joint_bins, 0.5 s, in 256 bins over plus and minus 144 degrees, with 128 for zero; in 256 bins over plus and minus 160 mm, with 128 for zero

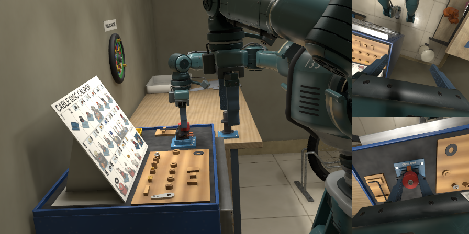R joints 82 78 -79 105 89 -93 27, 411 -411 76, 0 0 -100, 1 100 0, 39. L joints 133 50 -98 119 -54 98 -110, 326 183 263, 0 0 -100, 0 100 0, 110. Torso joints 459. Base. Camera 419 953 466, 1 -97 -26, -100 1 -8

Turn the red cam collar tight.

127 128 129 128 128 128 155 78 128 128 128 128 128 128 128 255 128 128 128 128
